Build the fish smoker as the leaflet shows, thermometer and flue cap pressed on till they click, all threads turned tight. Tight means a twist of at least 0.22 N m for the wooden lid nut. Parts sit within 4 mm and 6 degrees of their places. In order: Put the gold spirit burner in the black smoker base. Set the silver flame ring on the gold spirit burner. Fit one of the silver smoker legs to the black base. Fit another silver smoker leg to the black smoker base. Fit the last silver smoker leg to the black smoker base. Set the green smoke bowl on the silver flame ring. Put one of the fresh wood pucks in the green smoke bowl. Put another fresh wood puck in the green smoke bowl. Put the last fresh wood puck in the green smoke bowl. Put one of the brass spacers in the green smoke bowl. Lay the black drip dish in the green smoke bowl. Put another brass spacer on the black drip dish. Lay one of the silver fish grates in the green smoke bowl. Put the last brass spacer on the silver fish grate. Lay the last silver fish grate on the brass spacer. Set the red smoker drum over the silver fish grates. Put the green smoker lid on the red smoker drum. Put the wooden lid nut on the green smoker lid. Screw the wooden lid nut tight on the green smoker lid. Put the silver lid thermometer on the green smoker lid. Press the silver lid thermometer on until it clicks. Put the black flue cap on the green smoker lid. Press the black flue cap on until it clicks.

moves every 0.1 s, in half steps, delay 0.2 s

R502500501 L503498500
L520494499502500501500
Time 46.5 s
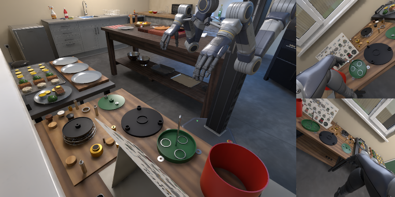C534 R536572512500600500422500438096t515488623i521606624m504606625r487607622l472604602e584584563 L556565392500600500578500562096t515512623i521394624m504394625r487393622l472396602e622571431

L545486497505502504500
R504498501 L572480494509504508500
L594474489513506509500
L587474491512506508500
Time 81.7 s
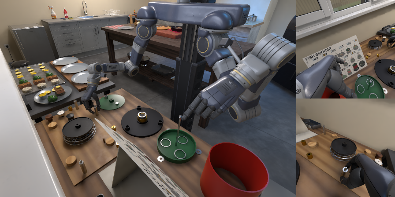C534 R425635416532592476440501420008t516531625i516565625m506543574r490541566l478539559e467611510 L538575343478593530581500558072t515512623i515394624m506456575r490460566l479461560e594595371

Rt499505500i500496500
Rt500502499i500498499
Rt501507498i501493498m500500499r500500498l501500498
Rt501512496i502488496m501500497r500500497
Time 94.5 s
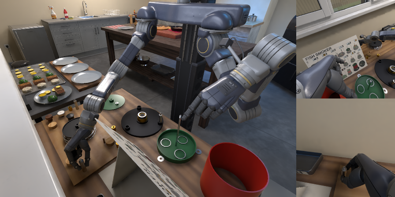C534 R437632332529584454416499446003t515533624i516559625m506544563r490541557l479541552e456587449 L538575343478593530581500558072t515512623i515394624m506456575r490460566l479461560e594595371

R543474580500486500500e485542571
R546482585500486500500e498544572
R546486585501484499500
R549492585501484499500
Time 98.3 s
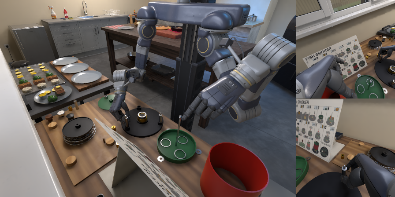C534 R472630389544584469440501420003t516534624i516559626m506545563r490543556l478542550e481617497 L538575343478593530581500558072t515512623i515394624m506456575r490460566l479461560e594595371

R500502503
R502498504
R502500504
R502500504
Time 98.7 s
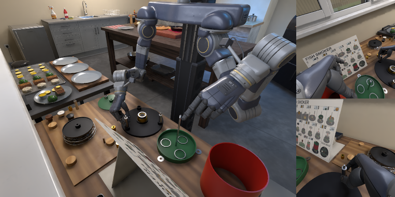C534 R471630389544584469440501420003t516534624i516559626m506545563r490543556l478542550e481617497 L538575343478593530581500558072t515512623i515394624m506456575r490460566l479461560e594595371

R501496501
R503498500
R500498500
R496496502
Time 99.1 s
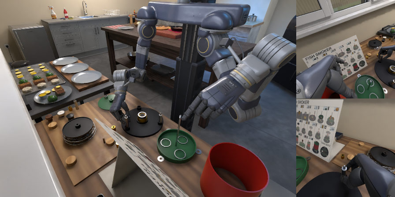C534 R472630389544584469440501420003t516534624i516559626m506545563r490543556l478542550e481617497 L538575343478593530581500558072t515512623i515394624m506456575r490460566l479461560e594595371

R496498502
hold
R500502503
R500504503
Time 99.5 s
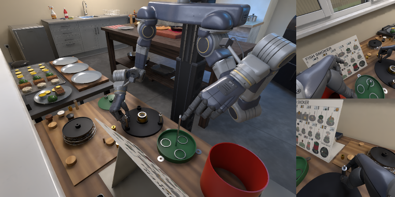C534 R471630389544584469440502420003t516534624i516559626m506545563r490543556l478542550e480617497 L538575343478593530581500558072t515512623i515394624m506456575r490460566l479461560e594595371

R500504503
R500502503
R500502503
R500504503
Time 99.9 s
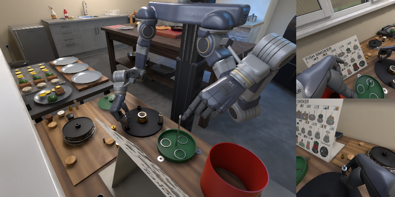C534 R471630389544584469440501420003t515534624i516559626m506545563r490543556l478542550e481617497 L538575343478593530581500558072t515512623i515394624m506456575r490460566l479461560e594595371

R500504503
R500504503
R500504503
R500504503
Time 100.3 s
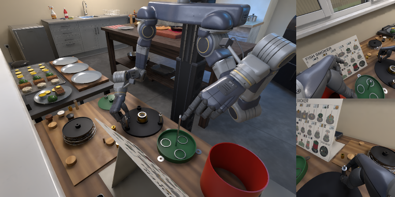C534 R471631389544584469440501420003t515534624i516559626m506545563r490543556l478542550e481617497 L538575343478593530581500558072t515512623i515394624m506456575r490460566l479461560e594595371

R500502503
R500502503
R500504503
R500504503
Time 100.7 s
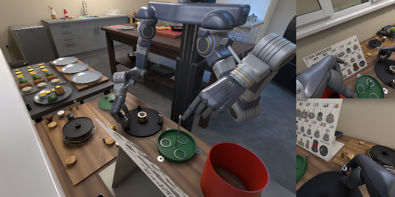C534 R471632389544584469440502420003t515534624i516559626m506545563r490543556l478542550e482617498 L538575343478593530581500558072t515512623i515394624m506456575r490460566l479461560e594595371

R500502503
R500502503
R500504503
R500504503
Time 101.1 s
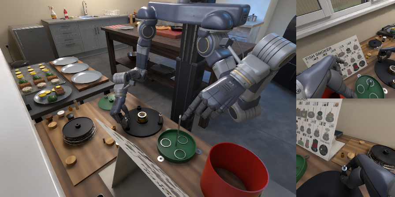C534 R471634389544584469440501420003t515534624i516559626m506545563r490543556l478542550e483617498 L538575343478593530581500558072t515512623i515394624m506456575r490460566l479461560e594595371

R500504503
hold
R500506503
hold
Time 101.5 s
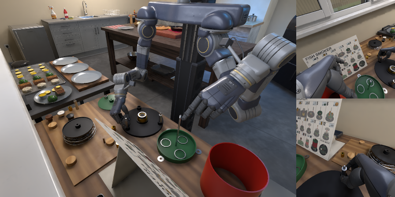C534 R471634389544584469440501420003t516534624i516559626m506545563r490543556l478542550e483617498 L538575343478593530581500558072t515512623i515394624m506456575r490460566l479461560e594595371

R500504503
hold
hold
hold
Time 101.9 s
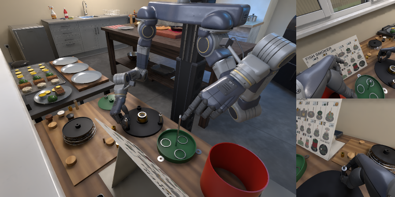C534 R471634389544584468440501420003t516534624i516559626m506545563r490543556l478542550e483617498 L538575343478593530581500558072t515512623i515394624m506456575r490460566l479461560e594595371

R500498503500500500500
hold
hold
R500500503
hold
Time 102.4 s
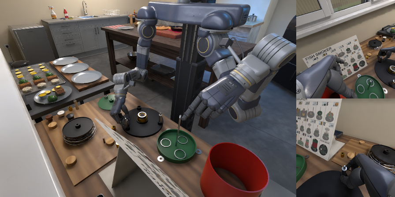C534 R471634389544584469440501420003t516534624i516559626m506545563r490543556l478542550e483617498 L538575343478593530581500558072t515512623i515394624m506456575r490460566l479461560e594595371

Rt500507498i501493498
Rt500499500i500499500
Rt500499500i500501500
Rt500498500i500503500
Rt500498500i499503500
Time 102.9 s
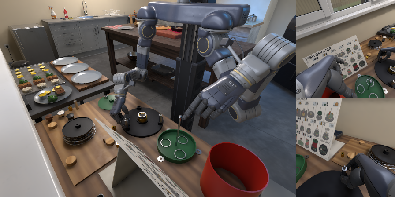C534 R471634389544584469440501420004t516533624i516560626m506545563r490543556l478542550e483617498 L538575343478593530581500558072t515512623i515394624m506456575r490460566l479461560e594595371

hold
hold
Ri500502500m500500502r500499502l500499501
Rt500497500i500504500m500499505r500498504l500499503
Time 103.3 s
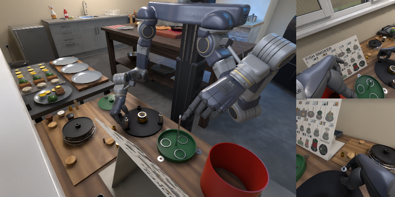C534 R471634389544584469440501420009t515530624i515562626m506545563r490543556l478542550e483617498 L538575343478593530581500558072t515512623i515394624m506456575r490460566l479461560e594595371

R500496500m500497506r500497505l501498506
R500476500t500496500i500504500m500499506r500499506l501499504
R500446503t500498500m500501504
R496426504t500498500i500502500m500501504r500501503l500500502
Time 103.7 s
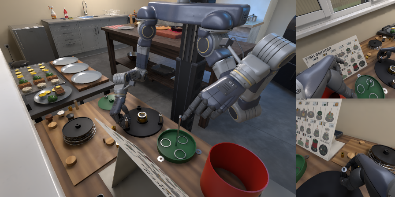C534 R471633388544584469440501420012t515527624i515566626m506543568r490541560l478540555e483617498 L538575343478593530581500558072t515512623i515394624m506456575r490460566l479461560e594595371

R490422507r500500502
R469434518500496500500m500500502r500500502
R437452531500492503500t500499500m500500502l500500502
R412468543502490504500r500499501e451480514
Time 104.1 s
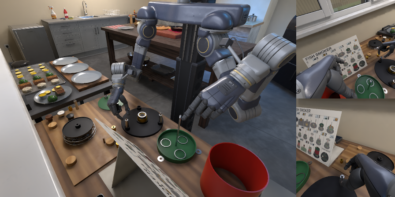C534 R469618389544584469441501420016t515525624i515569626m507544573r490541564l478540557e474615495 L538575343478593530581500558072t515512623i515394624m506456575r490460566l479461560e594595371

R405480548502490504500e454480520
R404488549502490504500i500501499l501499501e459480519
R405492548502490504500
R404494546502490504500
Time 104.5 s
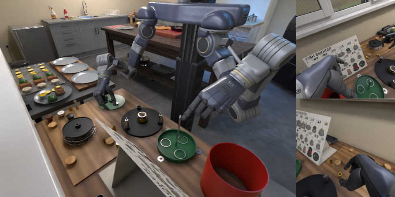C534 R450612399543586473446500416016t515524624i515569626m507543574r490540566l478540559e464611497 L538575343478593530581500558072t515512623i515394624m506456575r490460566l479461560e594595371

R404496546502490504500
R405498548502490504500t500499500
R405500548502490504500
R404500546502490504500e454462514
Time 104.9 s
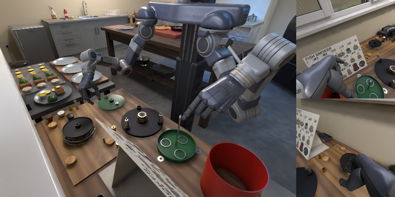C534 R429611409542588477453500412017t515524624i515570625m507544574r490540566l479539560e455606501 L538575343478593530581500558072t515512623i515394624m506456575r490460566l479461560e594595371

R405500548502490504500
R405502548502490504500
R406506546502490504500
R408516545503490506500
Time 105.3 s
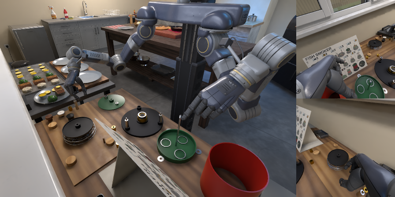C534 R407611420542589482460500408018t515524624i515570625m507544574r490540566l479539560e446599504 L538575343478593530581500558072t515512623i515394624m506456575r490460566l479461560e594595371

R411528545502490507500
R425532539500490506500
R444530530502494504500
R465520519503496503500
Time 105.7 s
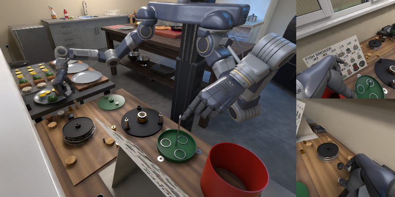C534 R387616430540591486468499405018t515524624i515570625m507544574r490540566l479539560e437589502 L538575343478593530581500558072t515512623i515394624m506456575r490460566l479461560e594595371

R487508507
hold
hold
hold
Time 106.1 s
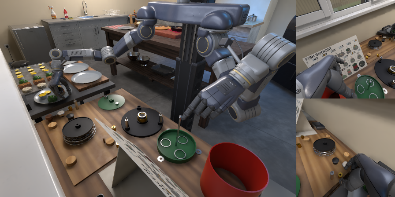C534 R380620433539591488471500404018t515524624i515570625m507544574r490540566l479539560e433584500 L538575343478593530581500558072t515512623i515394624m506456575r490460566l479461560e594595371

hold
hold
R501500501
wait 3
R520514497
R537530493i500501500
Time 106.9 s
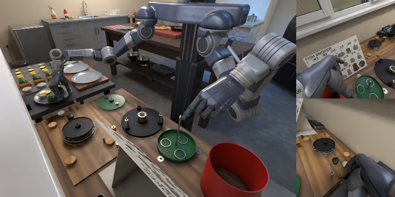C534 R380620433539591488471500404018t515524624i515570625m507544574r490540566l479539560e433584500 L538575343478593530581500558072t515512623i515394624m506456575r490460566l479461560e594595371

R537536493t500505499i500497500m500500499l500500499e524532515
R530532495t500501500i500499500m499500500l499500500e520524511
R521532498t500504500i500498500l500500499e517520502
R516532498t500500501l500500501e514514500
